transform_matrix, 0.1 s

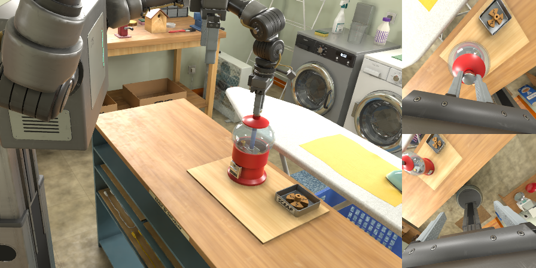R 379 -78 579, 0 0 -100, 0 -100 0, 110. L 608 269 280, 0 0 -100, -46 -89 0, 28. Base. Camera 283 -896 828, 11 87 -49, 99 -7 8
right matrix: 1.000 -0.001 0.000 0.379 -0.001 -1.000 0.000 -0.078 0.000 0.000 -1.000 0.579; gripper: 0.110
left matrix: 0.889 -0.458 0.002 0.608 -0.458 -0.889 -0.001 0.269 0.002 0.000 -1.000 0.280; gripper: 0.028
base: 0.000 0.000 0.000

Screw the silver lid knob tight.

right matrix: 1.000 -0.001 0.000 0.379 -0.001 -1.000 0.000 -0.077 0.000 0.000 -1.000 0.579
left matrix: 0.569 -0.823 0.001 0.608 -0.823 -0.569 -0.002 0.269 0.002 0.000 -1.000 0.280; gripper: 0.023
